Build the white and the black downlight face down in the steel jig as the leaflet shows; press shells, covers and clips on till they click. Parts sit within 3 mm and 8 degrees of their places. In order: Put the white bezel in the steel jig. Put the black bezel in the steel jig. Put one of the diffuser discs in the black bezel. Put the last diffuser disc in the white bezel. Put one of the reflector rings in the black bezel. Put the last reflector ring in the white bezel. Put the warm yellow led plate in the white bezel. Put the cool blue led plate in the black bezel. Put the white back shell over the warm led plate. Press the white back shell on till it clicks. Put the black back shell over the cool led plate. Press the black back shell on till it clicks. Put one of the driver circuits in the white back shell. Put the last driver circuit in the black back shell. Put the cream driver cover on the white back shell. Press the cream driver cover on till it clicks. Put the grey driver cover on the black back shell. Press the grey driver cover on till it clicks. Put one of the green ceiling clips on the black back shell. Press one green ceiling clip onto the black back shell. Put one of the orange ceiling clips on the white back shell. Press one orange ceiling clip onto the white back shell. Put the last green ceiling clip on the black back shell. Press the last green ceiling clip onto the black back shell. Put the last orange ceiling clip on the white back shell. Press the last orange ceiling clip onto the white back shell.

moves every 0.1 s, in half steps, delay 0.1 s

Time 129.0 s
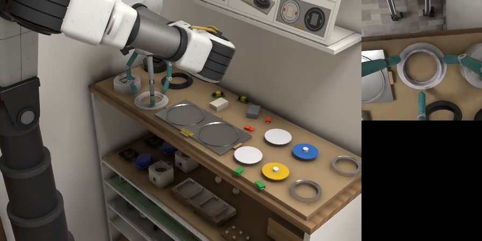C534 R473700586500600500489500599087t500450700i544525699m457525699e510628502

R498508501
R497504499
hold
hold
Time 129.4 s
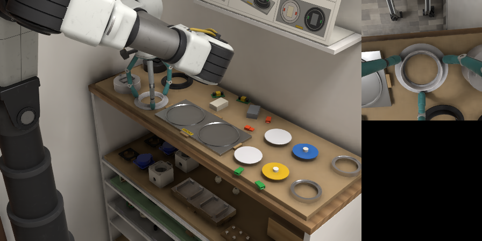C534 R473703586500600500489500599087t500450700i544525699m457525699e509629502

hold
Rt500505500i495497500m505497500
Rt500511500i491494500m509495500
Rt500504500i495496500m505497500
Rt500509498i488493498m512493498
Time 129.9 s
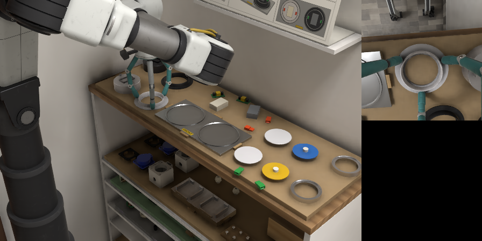C534 R473703586500600500489500599078t500455700i539523699m461522699e509629502

Rt500514498i482490497m518489497
Rt500514498i482490497m518489497
hold
Rt500513498
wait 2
R499472498
R506448493
R528438474e532468474
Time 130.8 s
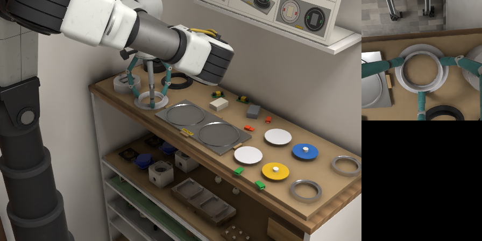C534 R473702586500600500489500599074t500457699i538522699m462522699e509629501

R552452450e543468445
R574476430
R582496419498502501500
R582508419
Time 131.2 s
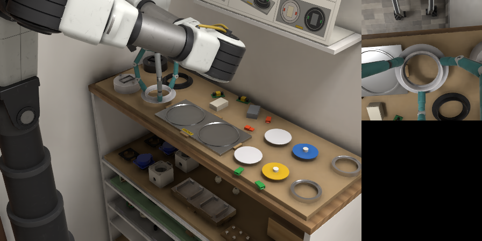C534 R481694579500600501489499599074t500457699i538522699m462522699e516624494

R576512424
R562512437
R547508453
R526502475
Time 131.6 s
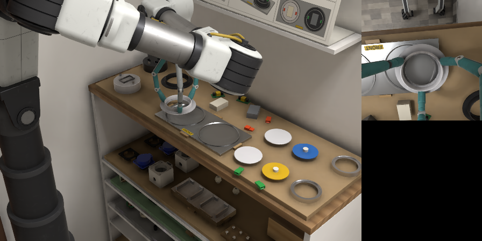C534 R495696566500600500490500599074t500457699i538522699m462522699e521622478

R510500489
hold
hold
hold
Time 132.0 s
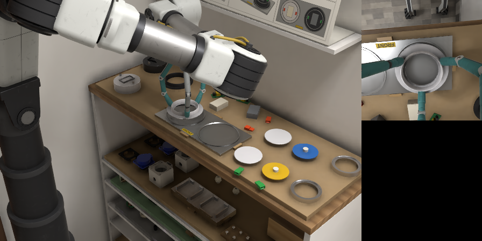C534 R499697563500600500490500599074t500457699i538522699m462522699e522622474

R498506501
R498516501
R498522501
R497520499
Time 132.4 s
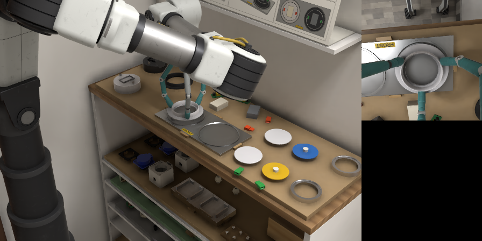C534 R499699563500600500490500599074t500457699i538522699m462522699e522622474

R497514499
R497510499502500499500
hold
Rt500509499i487492498m514492498
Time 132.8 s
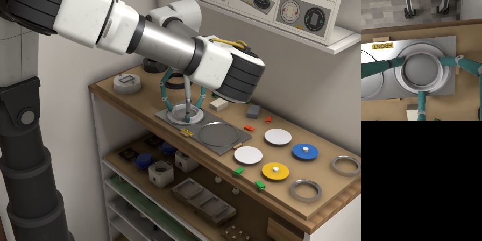C534 R499701563500600500490500599074t500457699i538522699m462522699e521624474

Rt500503500i496497500m505497500
Rt500499500i501500500m499500500
Rt500499500i501501500m499501500
Rt500498500i502501500m498501500
Rt500498500i502502500m498501500
Rt500496500i503502500m497502500
Rt500496500i504503500m496502500
Rm496502500
Rt500498500m497502500
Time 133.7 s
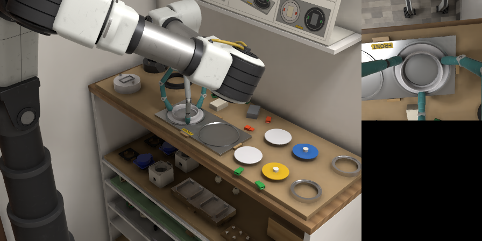C534 R499701563500600501490499599082t500452699i541524699m459524699e521624473

Rt500498500
hold
Rt500500501i502501501
Rt500501500
Rt500502500
Rm501499501
Rm501499500
R496486502
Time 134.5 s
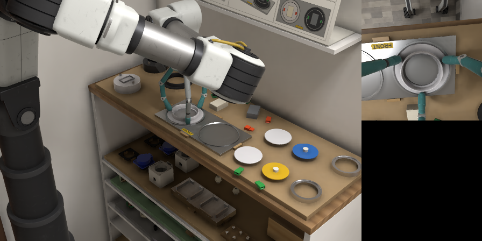C534 R499701563500600501490499599087t500450699i542525699m456525700e521624473

R493458503499502498500m502499500
R479438521499510498500i500499500
R451440548499522498500i499499500e498488558
R426460575498534501500
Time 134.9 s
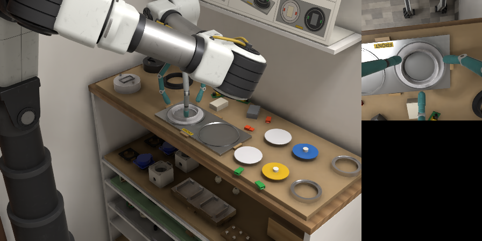C534 R497695564501600501493499600086t500451699i544525700m458524699e522622475

R411478590498542501500m499500500
R408492598500544500500t500499500m499501500
R410496602500544500500
R433498609500542500500
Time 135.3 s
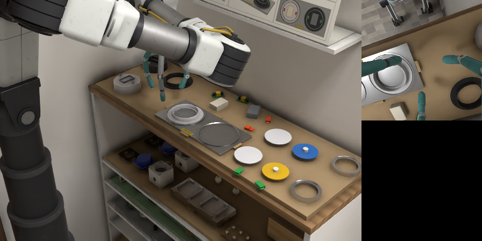C534 R483691580500600500517500598086t500451699i543525700m457525699e516624492

R466498619500538500500t500499500m499500500
R508498619502530499500
R546498611502518499500e465468579
R573500599502510499500
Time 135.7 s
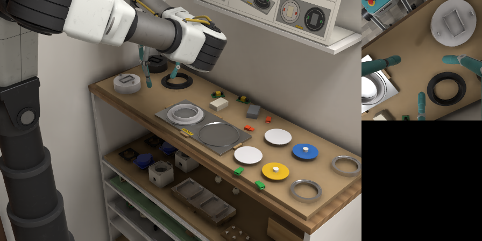C534 R478691600500600499538501593087t500450699i543525700m457525699e506626511

R585504591
R574518572
R546532545
R522534521
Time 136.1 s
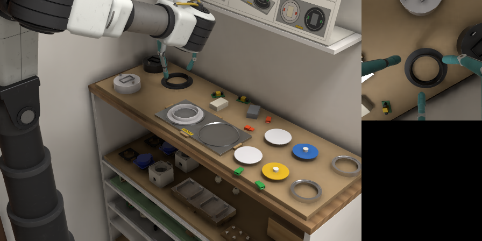C534 R491693615499600499541502591087t500450699i543525700m457525699e500619523

R507522506
R501508502
hold
hold
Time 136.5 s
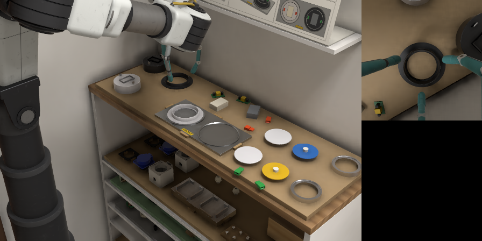C534 R494697616500600499540501591087t500450699i543525700m457525699e498620525

hold
R496510500
R496522500502502499500
R496528500
R497524499
